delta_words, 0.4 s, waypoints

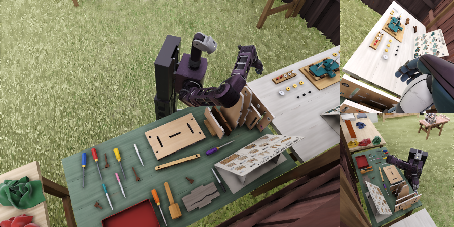R 460 923 804, -6 100 4, 97 5 23, 66, tips 13 0 105, 18 78 106, 3 79 105, -10 79 102, -23 81 90. Base. Camera 1300, 1 87 50, 100 -1 0

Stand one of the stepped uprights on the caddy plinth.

R right 2 down 4 near 70 tipnear 1 ccw 18 tipright 2 close 26t500518500i500489500m500491500r500488500l501487502 B500500500
